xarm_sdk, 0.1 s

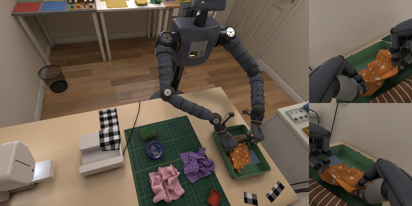R 720 33 805, 28 34 -90, 94 11 33, 0, tips 11 37 125, 17 50 125, 6 45 62, -10 43 56, -22 42 51. L 723 139 806, 26 -36 -90, -93 16 -34, 0, tips 17 -38 125, 17 -50 125, 6 -45 63, -10 -43 56, -22 -42 51. Base. Camera 874 -573 1677, -54 23 -81, 28 96 8
right.set_servo_cartesian([719.8, 33.5, 805.4, 159.6, -16.9, 103.0])
right.set_gripper_position(0)
right.move_thumb(11.0, 37.0, 125.0)
right.move_index(16.8, 50.1, 125.2)
right.move_middle(6.3, 44.8, 62.3)
right.move_ring(-10.0, 43.1, 55.9)
right.move_little(-21.6, 42.1, 51.1)
left.set_servo_cartesian([722.6, 139.5, 805.8, -159.4, -16.9, -106.3])
left.set_gripper_position(0)
left.move_thumb(17.0, -38.0, 124.9)
left.move_index(16.7, -50.4, 125.3)
left.move_middle(6.4, -44.9, 62.7)
left.move_ring(-10.2, -43.2, 56.1)
left.move_little(-21.7, -41.6, 51.1)
base.move(0.0, 0.0, 0.0)

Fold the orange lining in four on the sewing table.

right.set_servo_cartesian([716.0, 34.3, 806.1, 161.4, -17.6, 102.5])
right.move_thumb(16.2, 52.4, 120.4)
right.move_index(19.0, 37.0, 120.4)
right.move_ring(-10.1, 43.2, 55.4)
right.move_little(-21.9, 42.0, 51.6)
left.set_servo_cartesian([718.8, 138.8, 806.5, -161.3, -17.1, -105.7])
left.move_thumb(17.9, -63.2, 114.3)
left.move_index(21.8, -25.9, 113.1)
left.move_middle(6.4, -44.7, 62.9)
left.move_ring(-10.3, -43.3, 55.8)
left.move_little(-21.2, -40.7, 51.2)
